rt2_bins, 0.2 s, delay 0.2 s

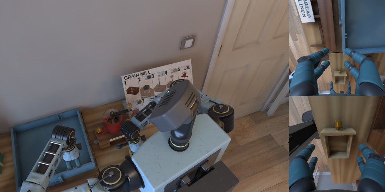R 288 4 90, -5 -19 -98, 96 -27 0, 106, tips 19 -61 131, 19 61 131, -19 60 131, -19 -60 131. L 350 304 209, 0 0 -100, 96 -28 0, 36, tips 19 27 131, 19 -26 131, -19 -26 131, -19 26 131. Base. Camera -231 340 1274, 52 -36 -77, -55 -83 2

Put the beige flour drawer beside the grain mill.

0 129 128 121 128 128 128 13 128 128 128 128 128 128 128 128 128 128 128 128 128 128 128 128 128 128 171 128 128 128 128 128 128 128 128 128 128 128 128 128 128 128
